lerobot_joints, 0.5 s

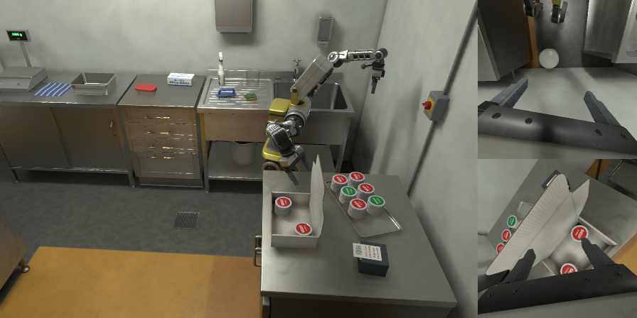R joints 26 121 -25 33 -48 99 -34, 190 -735 329, 53 -2 -85, -36 -91 -20, 90. L joints 149 21 -135 60 143 -106 24, 460 214 362, 0 0 -100, 0 100 0, 110. Torso joints 386. Base. Camera 308 -1984 1308, -25 77 -59, 95 31 0
{"right_j1.pos": 26.2, "right_j2.pos": 121.0, "right_j3.pos": -25.4, "right_j4.pos": 32.8, "right_j5.pos": -48.2, "right_j6.pos": 99.3, "right_j7.pos": -34.4, "right_grip.pos": 82, "left_j1.pos": 149.1, "left_j2.pos": 21.0, "left_j3.pos": -134.8, "left_j4.pos": 60.1, "left_j5.pos": 142.8, "left_j6.pos": -106.0, "left_j7.pos": 24.4, "left_grip.pos": 100, "t1.pos": 386.3, "forward.pos": 0.0, "left.pos": 0.0, "turn_left.pos": 0.0}

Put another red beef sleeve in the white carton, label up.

{"right_j1.pos": 7.2, "right_j2.pos": 133.4, "right_j3.pos": -14.0, "right_j4.pos": 43.0, "right_j5.pos": -42.8, "right_j6.pos": 103.7, "right_j7.pos": -29.9, "right_grip.pos": 82, "left_j1.pos": 149.0, "left_j2.pos": 20.9, "left_j3.pos": -134.7, "left_j4.pos": 59.9, "left_j5.pos": 142.8, "left_j6.pos": -106.0, "left_j7.pos": 24.4, "left_grip.pos": 100, "t1.pos": 386.2, "forward.pos": 0.0, "left.pos": 0.0, "turn_left.pos": 0.0}
